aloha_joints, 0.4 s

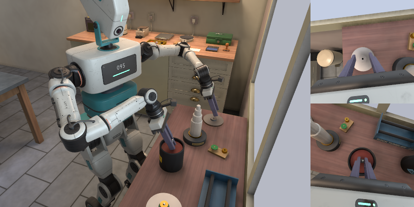R joints 76 25 -79 112 -120 85 55, 470 -11 118, 36 20 -91, 49 -87 0, 15. L joints 40 79 -49 119 -123 75 64, 453 422 71, 38 17 -91, 40 -91 0, 52. Torso joints 352. Base. Camera 888 -587 779, -57 63 -53, 74 67 0
[0.694, 1.386, -0.856, 2.077, -2.149, 1.308, 1.122, 0.41, 1.323, 0.444, -1.382, 1.958, -2.101, 1.480, 0.958, 0.12, 0.352, 0.000, 0.000, 0.000]

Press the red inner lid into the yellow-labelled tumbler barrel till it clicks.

[0.697, 1.379, -0.856, 2.067, -2.147, 1.312, 1.115, 0.41, 1.295, 0.443, -1.404, 1.942, -2.132, 1.452, 0.953, 0.07, 0.351, 0.000, 0.000, 0.000]
